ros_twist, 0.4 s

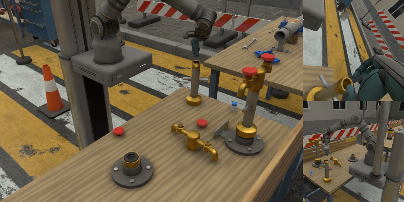R 400 216 259, 0 -1 -100, -71 70 -1, 8, tips 14 25 91, 15 54 92, 5 36 62. Base. Camera 1018 -743 727, -58 62 -53, 74 67 -3

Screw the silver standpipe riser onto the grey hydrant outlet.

twist: {linear: {x: -0.005, y: 0.023, z: -0.006}, angular: {x: 0.00, y: 0.00, z: 0.00}}
gripper: {position: 0.008}
thumb: {thumb_x: 0.000, thumb_y: 0.000, thumb_z: 0.000}
index: {index_x: 0.000, index_y: 0.000, index_z: 0.000}
middle: {middle_x: 0.000, middle_y: 0.000, middle_z: 0.000}
cmd_vel: {linear: {x: 0.000, y: 0.000}, angular: {z: 0.000}}
